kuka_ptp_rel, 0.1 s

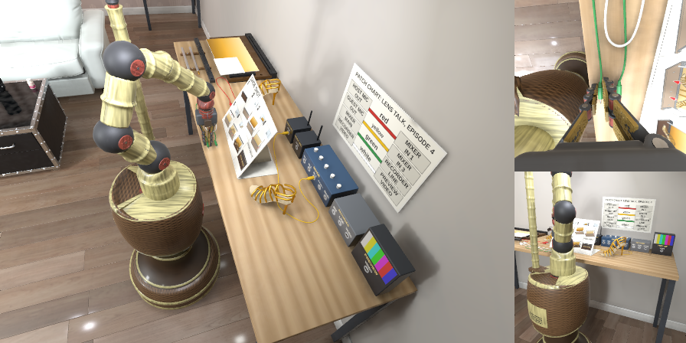R joints -51 -31 48 117 1 46 129, 224 247 881, -2 -1 -100, 98 20 -2, 9. Torso joints 96. Base. Camera 300 -793 1854, 12 65 -75, 99 -9 8

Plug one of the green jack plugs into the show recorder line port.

PTP_REL {A1 0.80, A2 -0.99, A3 -0.50, A4 0.72, A5 -0.10, A6 0.44, A7 -0.74}
GRIP(0.1)
